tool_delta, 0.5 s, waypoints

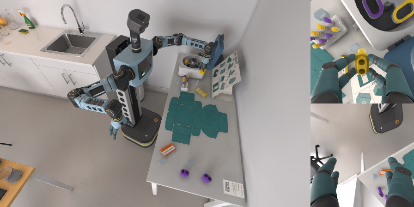R -210 823 440, 0 100 0, 75 0 66, 112, tips 19 -66 131, 19 66 131, -19 66 131, -19 -66 131. L 446 917 1126, 1 100 0, 77 -1 64, 24, tips 19 19 130, 19 -21 131, -19 -20 131, -19 19 131. Base. Camera 1094, -1 79 61, 100 1 0

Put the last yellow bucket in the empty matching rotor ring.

R500500500500500499500t500500500i500500500m500500500r500500500 L568544470501500550485t500482493i500529487m500527487r500473487 B500500500
